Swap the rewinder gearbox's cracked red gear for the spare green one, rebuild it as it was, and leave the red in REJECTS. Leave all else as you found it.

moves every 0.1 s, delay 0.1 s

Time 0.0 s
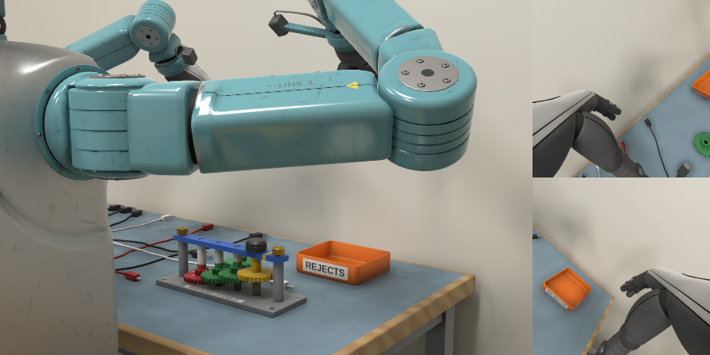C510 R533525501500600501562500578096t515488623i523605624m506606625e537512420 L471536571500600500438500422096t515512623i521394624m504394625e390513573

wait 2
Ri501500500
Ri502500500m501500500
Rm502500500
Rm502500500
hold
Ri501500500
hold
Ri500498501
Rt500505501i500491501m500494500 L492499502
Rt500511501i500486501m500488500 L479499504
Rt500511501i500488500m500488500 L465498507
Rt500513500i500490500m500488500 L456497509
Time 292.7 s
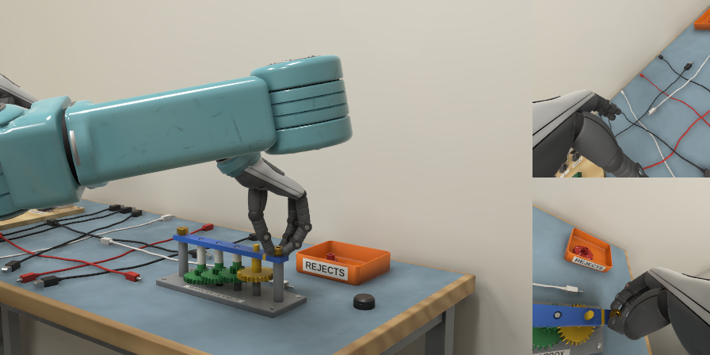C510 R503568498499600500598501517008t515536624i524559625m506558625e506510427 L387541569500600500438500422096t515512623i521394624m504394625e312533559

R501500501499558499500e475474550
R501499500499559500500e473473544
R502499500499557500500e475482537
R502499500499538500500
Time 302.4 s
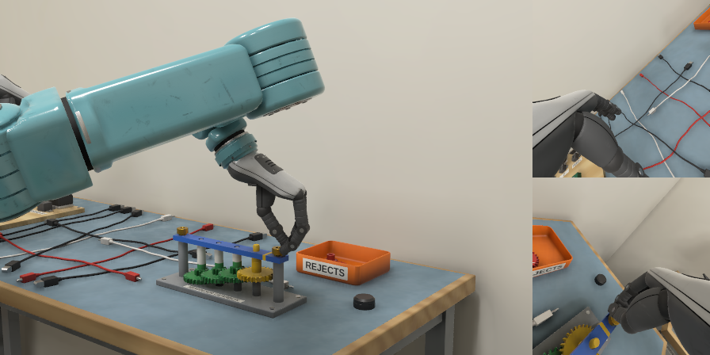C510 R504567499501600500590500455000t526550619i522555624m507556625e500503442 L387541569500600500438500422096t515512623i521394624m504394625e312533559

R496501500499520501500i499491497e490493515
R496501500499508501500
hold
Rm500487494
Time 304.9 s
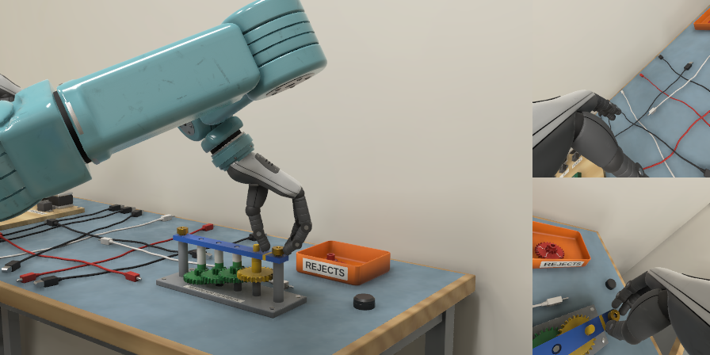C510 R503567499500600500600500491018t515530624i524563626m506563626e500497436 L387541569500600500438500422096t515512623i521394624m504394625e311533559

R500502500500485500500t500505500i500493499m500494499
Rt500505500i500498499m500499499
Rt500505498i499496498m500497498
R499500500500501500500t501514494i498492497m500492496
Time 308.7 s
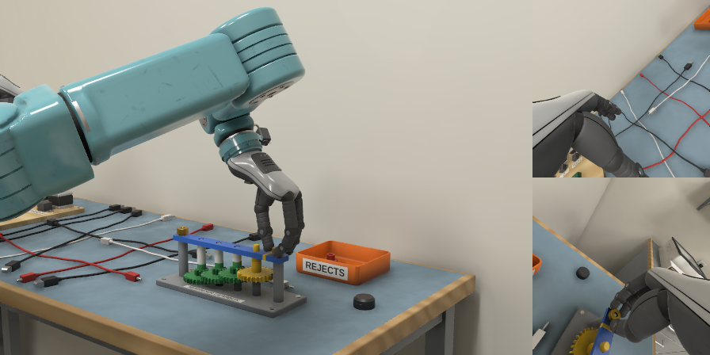C510 R502567499500600500567500426011t511535623i525562626m505561625e495500450 L387541569500600500438500422096t515512623i521394624m504394625e312533559

R500485501500494500500t502490500i500508499m500509499e496485496
R502481500500483500500t503484501i499514500m501516500e497478488
R506481499500472499500t503486501i499512500m501513500e502480479
R516492499500467500500t503491501m501507500
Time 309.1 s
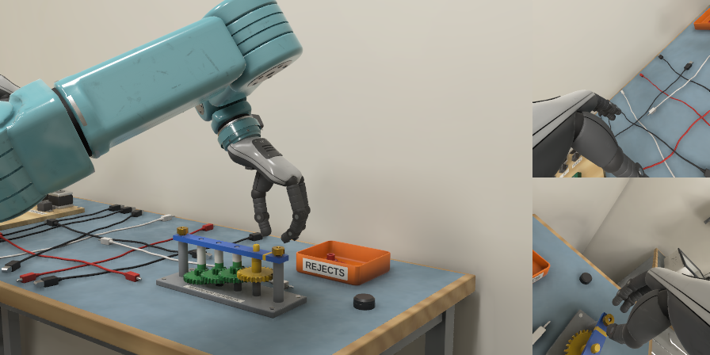C510 R503561499500600500578500438033t513524624i525571626m506572625e494495448 L387541569500600500438500422096t515512623i521394624m504394625e311533559

R526503500500465500500
R533512500500465500500
R536515499500465499500
R536517498500465499500
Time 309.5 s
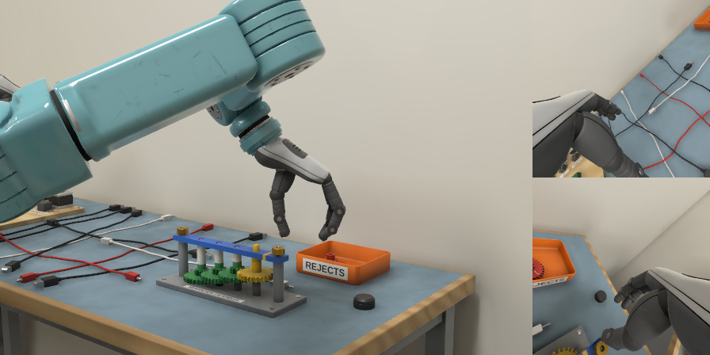C510 R514563499500600500599500483043t515518624i524576625m507576625e499494435 L387541569500600500438500422096t515512623i521394624m504394625e311533559

R536518499500465500500
R535519499500465500500
R531519499501465500500e511526467
R523520499501465500500e508529470
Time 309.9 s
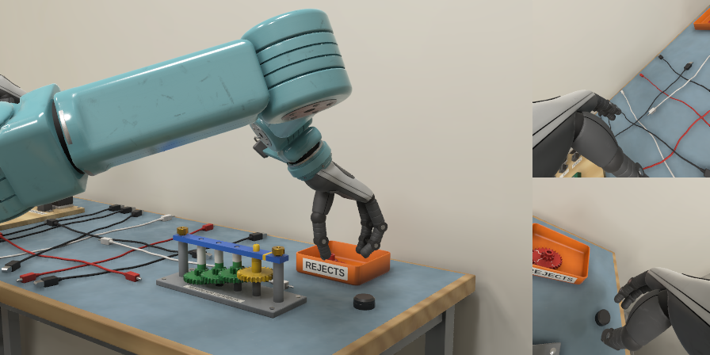C510 R529570499500600499594500534043t515518624i524576625m507576625e505502421 L387541569500600500438500422096t515512623i521394624m504394625e311533559

R515521499501466500500
R508519500501470499500
R503516500501476499500
R501509500500486500500
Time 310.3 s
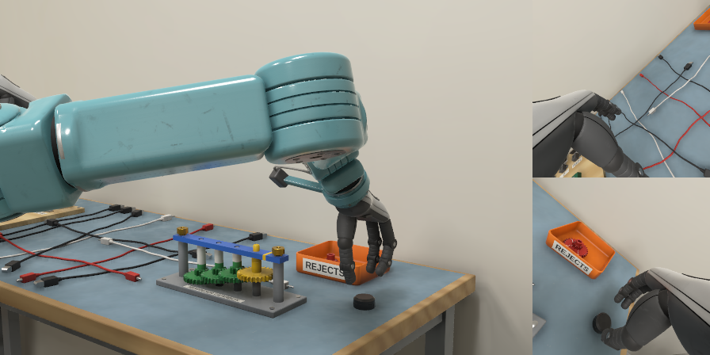C510 R535578498500600500569500572043t515518624i524576625m507576625e508512411 L387541569500600500438500422096t515512623i521394624m504394625e312533559

R501503500500495500500
hold
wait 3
R500501500
hold
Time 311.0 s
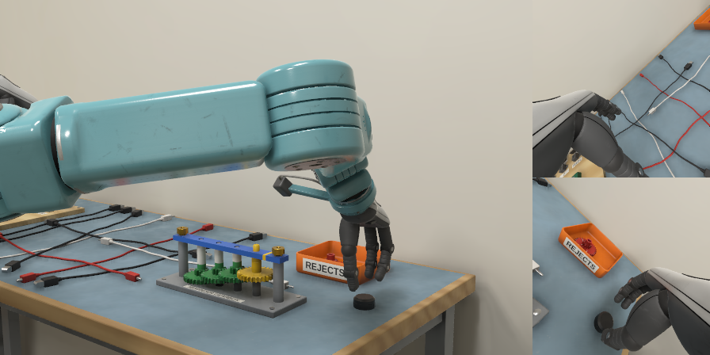C510 R535580498500600500563499577043t515518624i524576625m507576625e508513410 L387541569500600500438500422096t515512623i521394624m504394625e312533559

R500501499
hold
hold
hold
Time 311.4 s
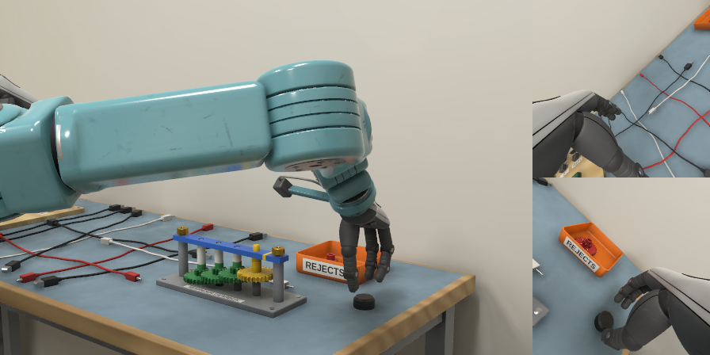C510 R535580498500600500563499577043t515518624i524576625m507576625e508513409 L387541569500600500438500422096t515512623i521394624m504394625e312533559

R500509500
R500518500t500504500i500498500m500498500
R500520500t500506500i500495500m500496500
R500514500m500496500
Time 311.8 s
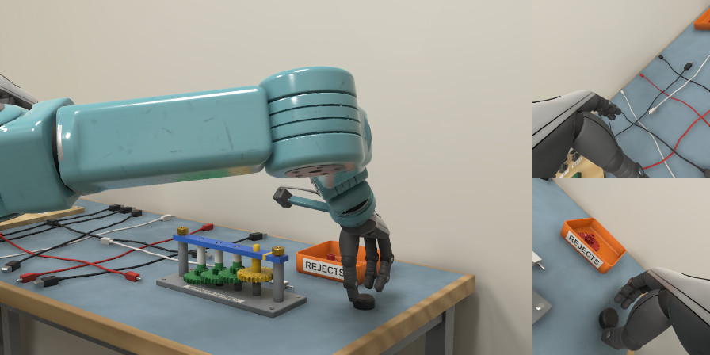C510 R535585498500600500563500577041t515519624i524575625m507575625e508515410 L387541569500600500438500422096t515512623i521394624m504394625e312533559

R499507500t500505500i500495500m500496500
R500502500t500504500i500495500m500496500
Rt500504500i500495500m500496500
Rt500504500i500495500m500496500
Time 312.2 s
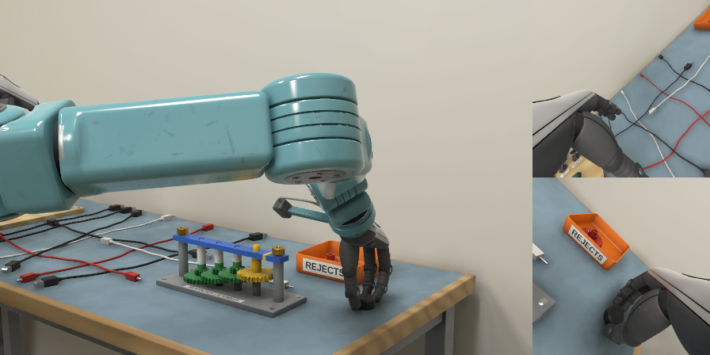C510 R535588498500600500563499577029t515525624i524569625m506570625e508516411 L387541569500600500438500422096t515512623i521394624m504394625e312533559

Rt500499500i500501500m500496500
Rt500501500i500499500m500500501
Rt501507498i499497499m500499499
Rt501512498i499494499m500497499
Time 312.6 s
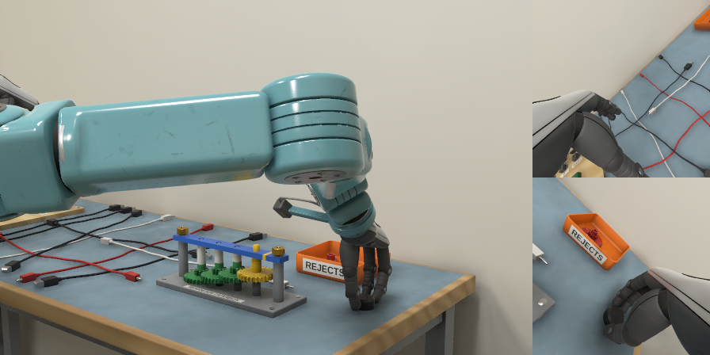C510 R535588498500600500563499577028t515525625i524568626m507568626e508516411 L387541569500600500438500422096t515512623i521394624m504394625e312533559

Rt501509498i499495499m500497499
Rt500509498m500496499
hold
R499496500i499494499
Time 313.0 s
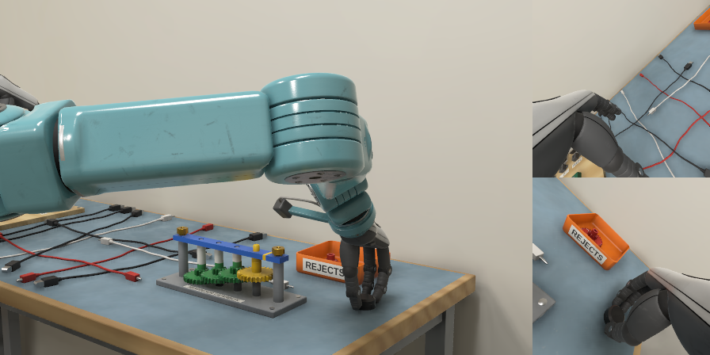C510 R535588498500600500563499577026t515527624i524567626m507568625e508516411 L387541569500600500438500422096t515512623i521394624m504394625e312533559

R499488500t501509498e499492499
R494477501
R484468503
R472465505
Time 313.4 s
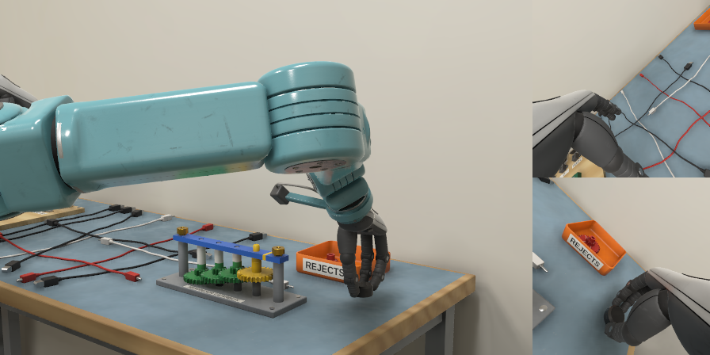C510 R533581498500600501563499577025t515527624i524567626m507568625e508514410 L387541569500600500438500422096t515512623i521394624m504394625e311533559

R461466507
R455468507e496482504
R453469508e496481508
R453470508t501511497i499494498m500495498e495479512
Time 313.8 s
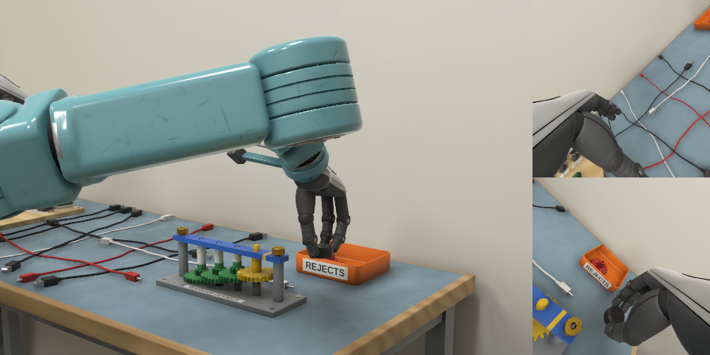C510 R517567501501600501563499577025t515527624i524567626m507568625e507508409 L387541569500600500438500422096t515512623i521394624m504394625e311533558

R453473508499500501500t502512497i499493498m499494498
R458482507
R467502504
R480515503m500495498
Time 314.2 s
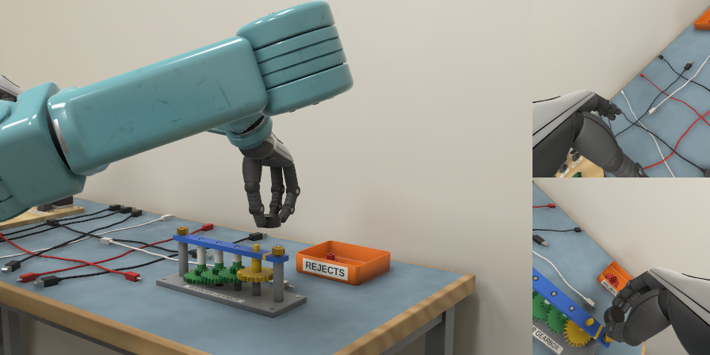C510 R498558504501600500563500577025t515527624i524567625m506567625e505500415 L387541569500600500438500422096t515512623i521394624m504394625e311533559

R491518502
R498513501
hold
hold
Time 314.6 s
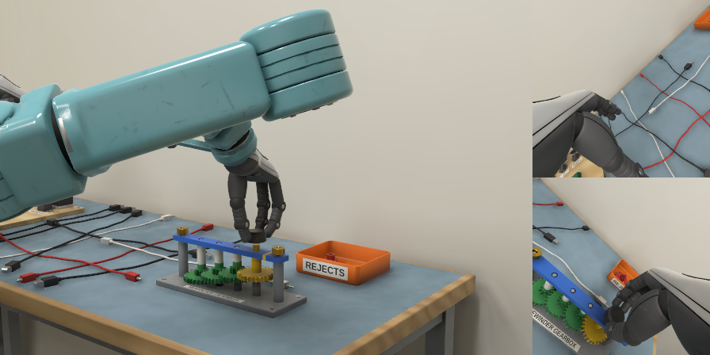C510 R495564505500600500563500577025t515527624i524567625m506567625e505502419 L387541569500600500438500422096t515512623i521394624m504394625e311533559

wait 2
R500501500t500512497
R500503500500499500500
R500505500
R500505500
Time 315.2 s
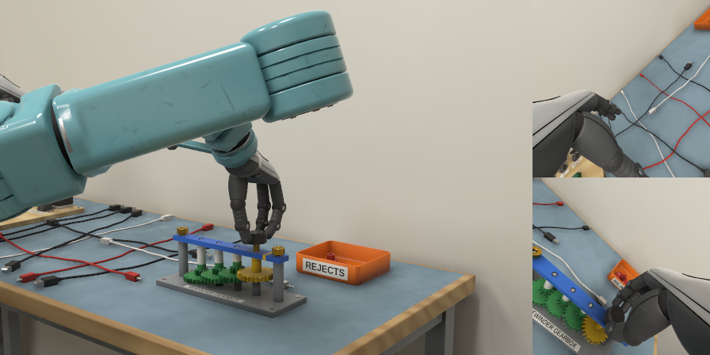C510 R495565505500600500563500578025t515527624i524567625m506567625e506502419 L387541569500600500438500422096t515512623i521394624m504394625e311533559

R500505500
R500505500t501509498i499495499m500496499
R500504500t500503500i500498500m500499500
R500501500500499500500t500499500i500501500m500501500
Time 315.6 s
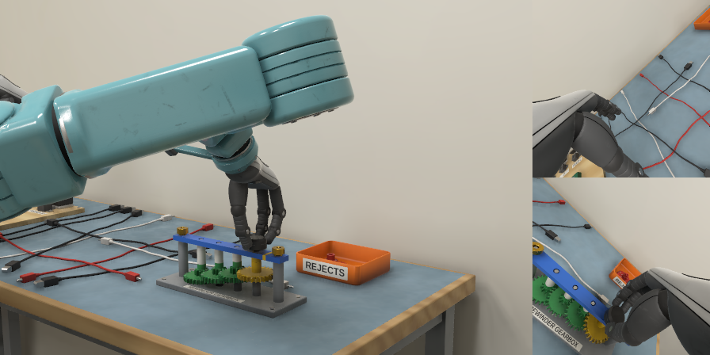C510 R495567505500600500563500578025t515527624i524567625m506567625e506503419 L387541569500600500438500422096t515512623i521394624m504394625e311533559

Rt500499500i500501500m500501500
Rt500498500i500502500m500502500
Rt500498500i500503500m500502500
Rt500497500i500504500m500503500
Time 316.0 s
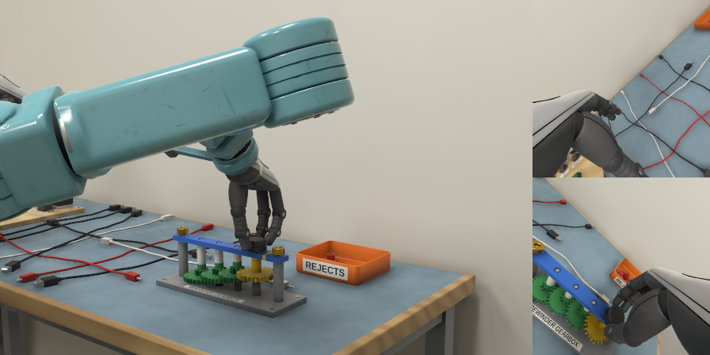C510 R495567505500600500562500578030t514525625i524569626m506570625e506503419 L387541569500600500438500422096t515512623i521394624m504394625e311533559

hold
hold
R501497500500501500500t501499500
R501494500t501504500i500496500m500497500
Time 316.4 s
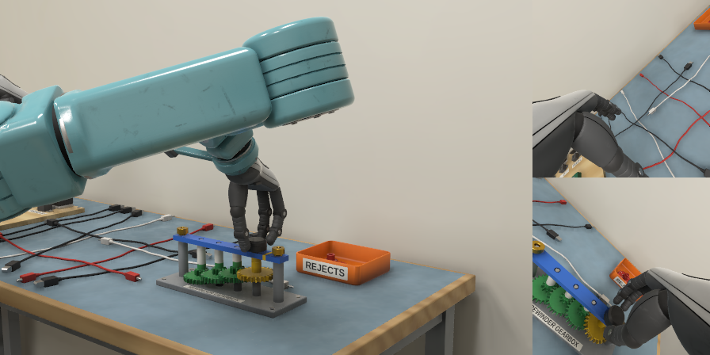C510 R495567505500600500562500578035t514522625i524572626m506572625e506503419 L387541569500600500438500422096t515512623i521394624m504394625e311533559

R500491500t501506500i500494500m500495500e498493499
R500489500i500493500e497492500
Rt500504500m500495500
Rt500503499i500497499m500499499
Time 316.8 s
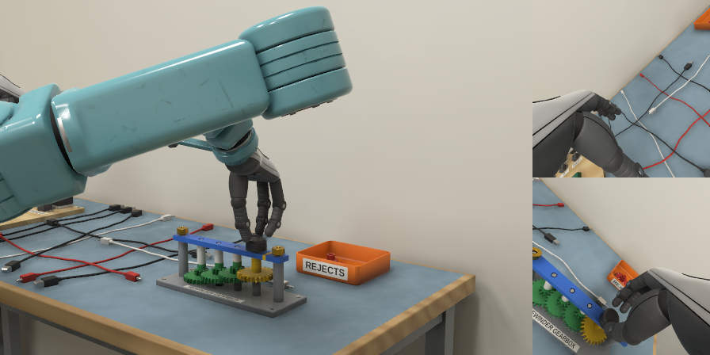C510 R495563505500600500563500578024t516527625i524566626m506568625e505501418 L387541569500600500438500422096t515512623i521394624m504394625e311533559

R500500500t500507498i499496499m500497499
Rt500503500i500497500m500496500
Ri500496501m500497501
R500500500t499501501i500496500m500497501
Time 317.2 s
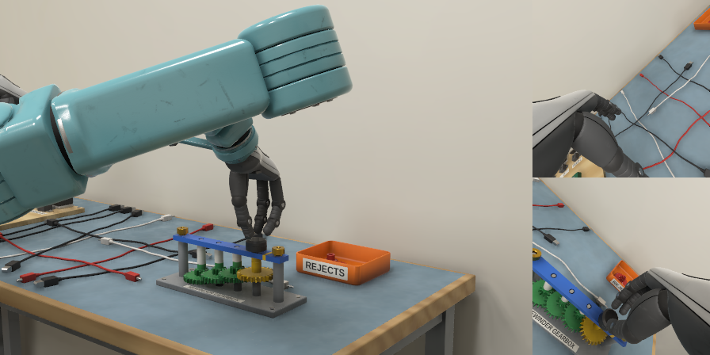C510 R495563505500600500563500578015t516532624i524562625m506563625e505501418 L387541569500600500438500422096t515512623i521394624m504394625e312533559

Rt500501500i500499499
Rt500504499i500497499m500498499
Rt500502500i500499500m501498500
Rt500502499m500498499
Rt500506498i499498499m500496499
Rt500500501i500499500m500498500
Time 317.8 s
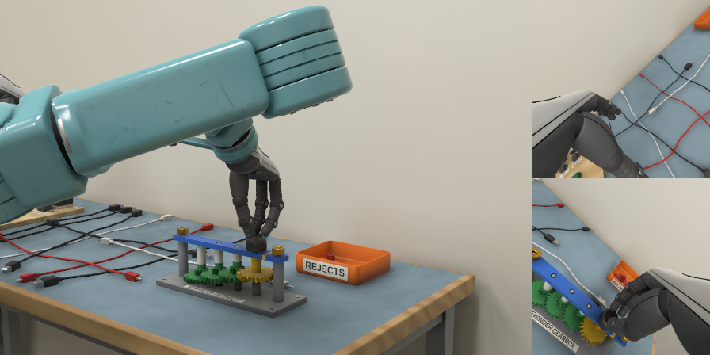C510 R495563505500600500563500578009t515535624i524558625m506560625e505501418 L387541569500600500438500422096t515512623i521394624m504394625e312533559

R500502500t500501501i500497500m500497500
R500504500t500500501m500497501
R500507500t500504500i500496500m500496500
R500507500t500504500i500496500m500496500
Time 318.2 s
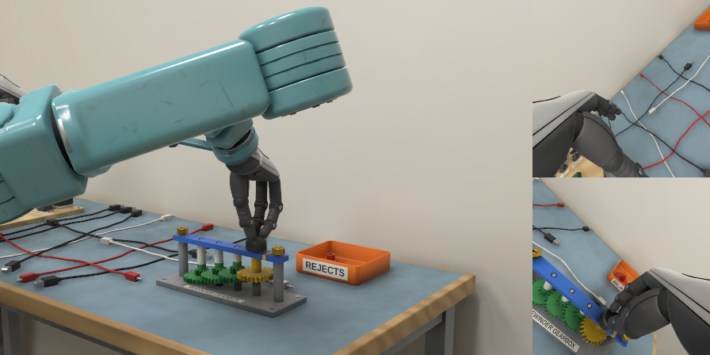C510 R495564505500600500563500578004t515537624i523556625m506557625e505501418 L387541569500600500438500422096t515512623i521394624m504394625e312533559

R500510500t500499500i500496500m500496500
R501513500t501502499i500501500m500501500
R501515499t501508497i500499499m500499499
R500516498i500501500
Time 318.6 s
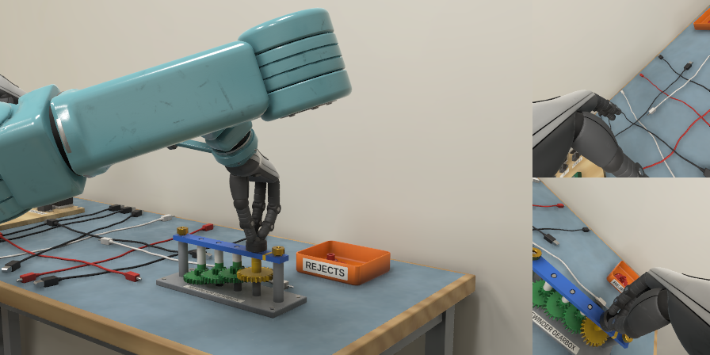C510 R495564506501600501563499578001t514535625i523551624m506551624e505502419 L387541569500600500438500422096t515512623i521394624m504394625e312533559

Rt502509498
hold
hold
hold
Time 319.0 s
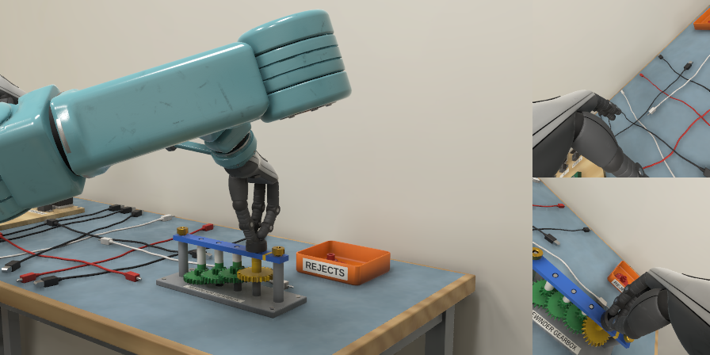C510 R494565505501600501563499578000t514537624i523550624m506551623e505502419 L386541569500600500438500422096t515512623i521394624m504394625e312533559

hold
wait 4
R503513500
R503509500
R503504499i501503501m500502501
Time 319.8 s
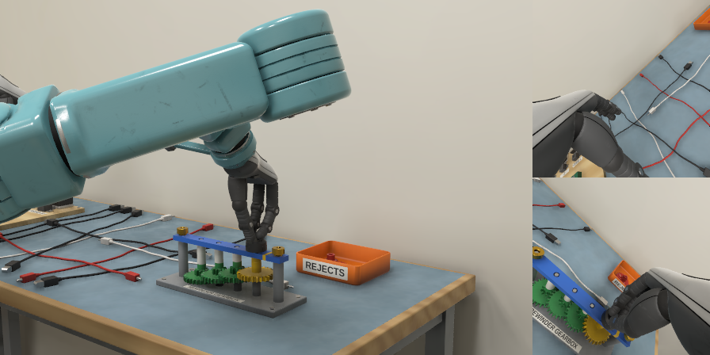C510 R494565505500600501563499578000t514538624i522549623m506551623e505502419 L386541568500600500438500422096t515512623i521394624m504394625e312533559

R503499500t501501499i501508502m500506501
R502495500t501490500i501517502m500515502
R501495501t500482500i502521501m500520501
Ri500516501m500516501
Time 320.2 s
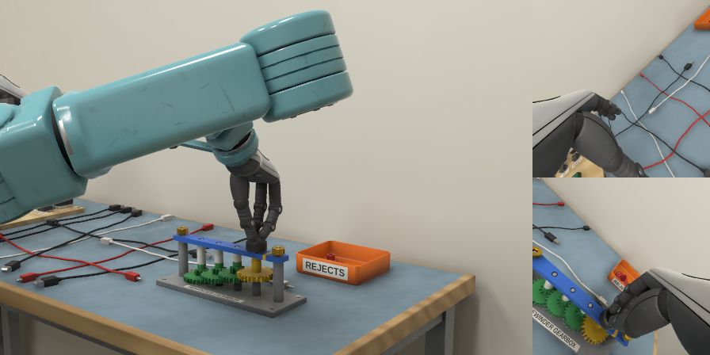C510 R495564505500600500563500578005t515537624i523557625m506557624e505502418 L387541569500600500438500422096t515512623i521394624m504394625e312533559

R500502500i500509500
R500506499t500496500
R500508499
R500509500
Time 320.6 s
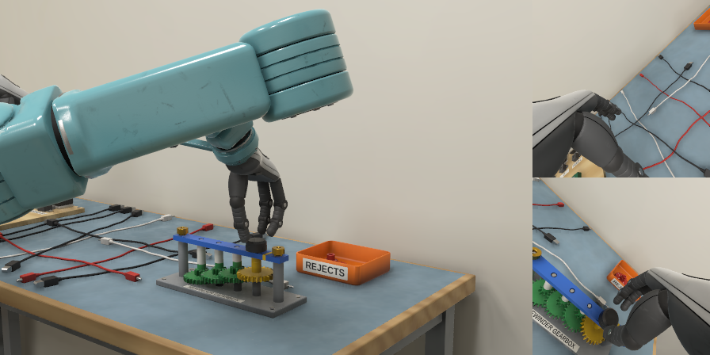C510 R495564505500600500563500578036t515521624i524573625m506573625e505502418 L387541569500600500438500422096t515512623i521394624m504394625e312533559

R500508500
R500506500
R500503500 L500500500
hold
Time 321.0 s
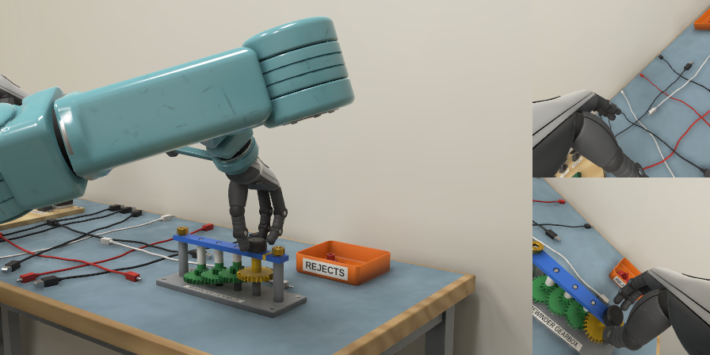C510 R495567505500600500563500578037t515520624i524573625m506573625e506503419 L387541569500600500438500422096t515512623i521394624m504394625e312533559

hold
Rt500505500i500496500m500495500
R500501500
Rt500505500i500496500m500495500
Rt500504500i500495500m500495500
